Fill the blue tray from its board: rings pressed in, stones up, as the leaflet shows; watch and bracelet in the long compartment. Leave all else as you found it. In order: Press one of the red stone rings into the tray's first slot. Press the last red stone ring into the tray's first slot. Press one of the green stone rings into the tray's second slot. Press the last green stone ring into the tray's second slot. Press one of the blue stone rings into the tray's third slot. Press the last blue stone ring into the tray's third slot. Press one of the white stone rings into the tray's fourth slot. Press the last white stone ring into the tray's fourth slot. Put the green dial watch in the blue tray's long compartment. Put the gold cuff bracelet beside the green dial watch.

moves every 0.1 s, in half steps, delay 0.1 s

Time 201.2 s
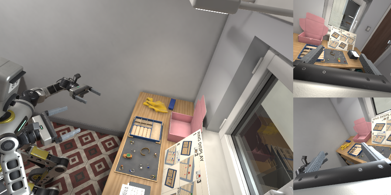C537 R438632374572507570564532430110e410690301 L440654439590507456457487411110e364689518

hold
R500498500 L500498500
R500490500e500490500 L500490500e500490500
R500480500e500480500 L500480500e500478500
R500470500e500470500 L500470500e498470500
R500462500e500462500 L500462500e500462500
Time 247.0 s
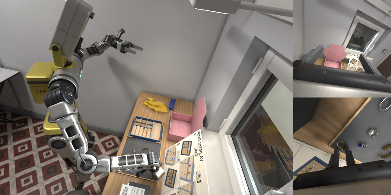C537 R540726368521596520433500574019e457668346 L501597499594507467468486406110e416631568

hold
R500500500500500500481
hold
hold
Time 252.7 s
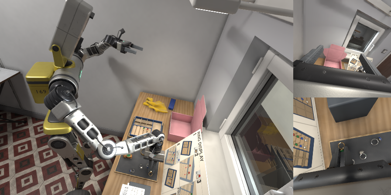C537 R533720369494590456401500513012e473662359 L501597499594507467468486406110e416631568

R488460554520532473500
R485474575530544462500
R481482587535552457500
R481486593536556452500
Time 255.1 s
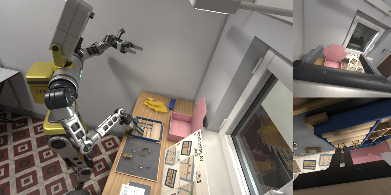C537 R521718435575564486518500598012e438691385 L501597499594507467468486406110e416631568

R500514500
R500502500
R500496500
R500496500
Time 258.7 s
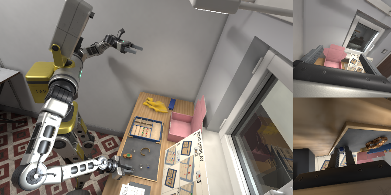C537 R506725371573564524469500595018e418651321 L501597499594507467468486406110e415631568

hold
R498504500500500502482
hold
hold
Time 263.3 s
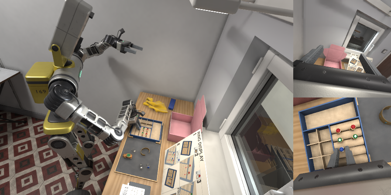C537 R515720448544590493482501402022e479664381 L501597499594507467468487406110e416631568

hold
hold
R500480498
R499462494500500502500
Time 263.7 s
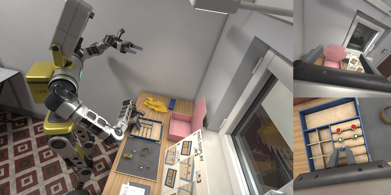C537 R515720448543590492482500402022e479664381 L501597499594507467468486406110e416631568

R505458485505508505500
R509466467510516508500
R515478441516528515500
R519490422522540524508
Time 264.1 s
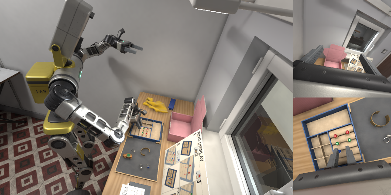C537 R516712442539592494474505404022e480661376 L501597499594507467468486406110e416631568

R522496409527546527500
R523498404529550526500
R524502402529550526500
R524506402529550528500
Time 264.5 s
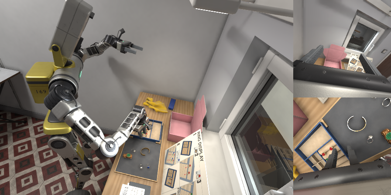C537 R520711422519598504439515422030e475660359 L501597499594507467468486406110e416631568

R524508400529550528500
R524512400529550526500
R524516402529548526500
R523518404529548526500
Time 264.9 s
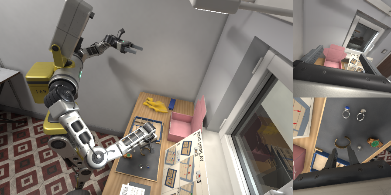C537 R526713400503597522412514454030e467657345 L501597499594507467468486406110e416631568

R520520411526544525500
R517518424522538522500
R514512445516528515500
R509508467510518508500
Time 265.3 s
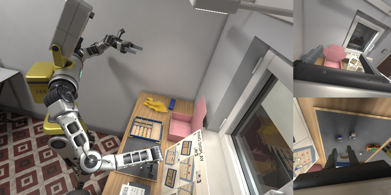C537 R530717381497591541401503486030e463656340 L501597499594507467468486406110e416631568

R503506485503508505500
hold
hold
hold
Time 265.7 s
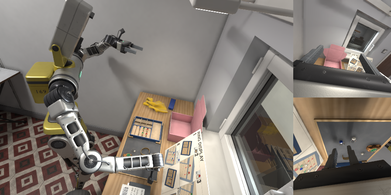C537 R530718378496590544400500492030e463656340 L501597499594507467468486406110e416631568

R500516500
R500532500
R500536500
R500530500500500498500
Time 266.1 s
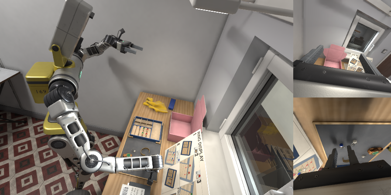C537 R530722378496590544400500492030e463657341 L501597499594507467468486406110e416631568

R500520500
R500512500
hold
hold
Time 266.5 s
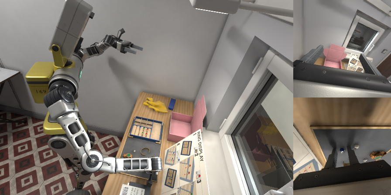C537 R530726378497590544400500492030e463659343 L501597499594507467468486406110e416631568

R500502500500500500470
hold
hold
hold
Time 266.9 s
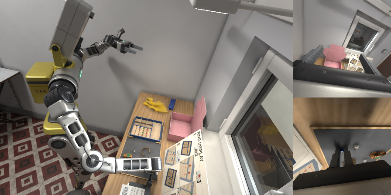C537 R530726378497590544400500491012e463659343 L501597499594507467468486406110e416631568

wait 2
R500472502
R500440502500498498500
R496432511494492493500
R492444529487486487500
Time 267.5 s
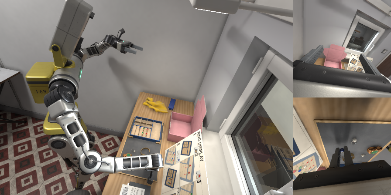C537 R530718379498590543400502490012e462657340 L501597499594507467468486406110e416631568

R485460551475474479500
R481472566466464469500
R477482577461458464500
R476486582460456462500
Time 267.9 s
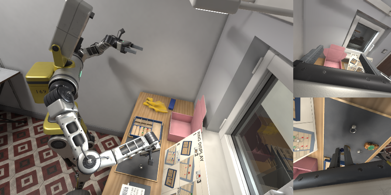C537 R527709391508597522407516467012e462654338 L501597499594507467468486406110e416631568

R475490584458454461500
R477494584458454461500
R477500584458454461500
R477504584457456459500
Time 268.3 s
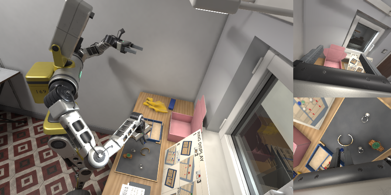C537 R522708409534594498432523431012e467657346 L501597499594507467468486406110e416631568

R477508584457456459500
R478514581458456461500
R481516574463458464500
R482514564468464469500
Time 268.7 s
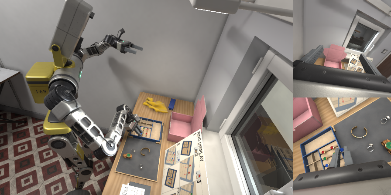C537 R516710428563577486466512407012e473664362 L501597499594507467468486406110e416631568

R486510546476474477500
R492506529485484487500
R497504513
R499502502500498498500
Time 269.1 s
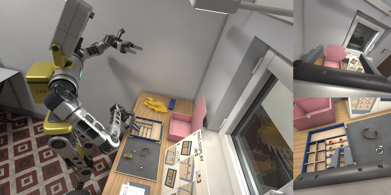C537 R514712437576564487483500401012e474667372 L501597499594507467468486406110e416631568

hold
hold
R500512500
R500526500500502502500
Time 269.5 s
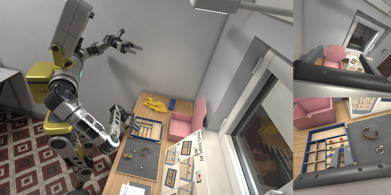C537 R514712437576564487484500401012e474667372 L501597499594507467468486406110e416631568

R500526500
R500522500e499500506
R500524500
R500524500500500500510
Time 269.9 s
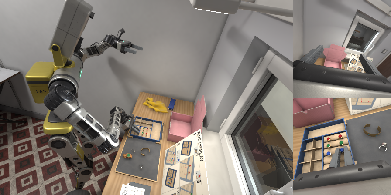C537 R514718437576564487483500402012e473668373 L501597499594507467468486406110e416631568

hold
R500500500
R500496500
R500496500
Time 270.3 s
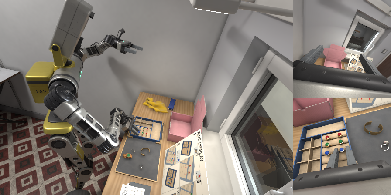C537 R514720437576564487483500402022e473669374 L501597499594507467468486406110e415631568

hold
hold
hold
R500478500
R501460498
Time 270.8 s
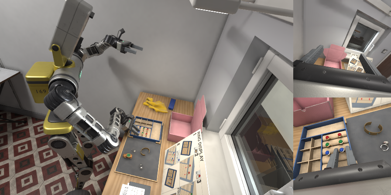C537 R514720437575564487483500402022e473669373 L501597499594507467468486406110e415631568

R503460485505508505500
R503468470513518511500
R507480449523532517500
R508492428530542524508
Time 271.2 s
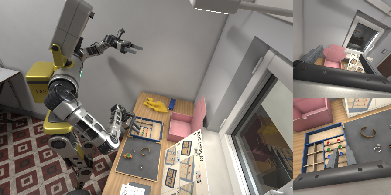C537 R514711433572568485476504403022e474666370 L501597499594507467468486406110e415631568

R507498418534548529500
R508500414536550533500
R510504411538552532500
R510506413538552530500
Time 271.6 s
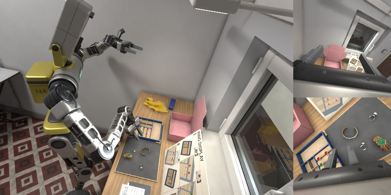C537 R516710416550585483442518421030e470663356 L501597499594507467468486406110e415631568

R508512414536552533500
R508516412536552533500
R508518412536552533500
R508520414536552531500
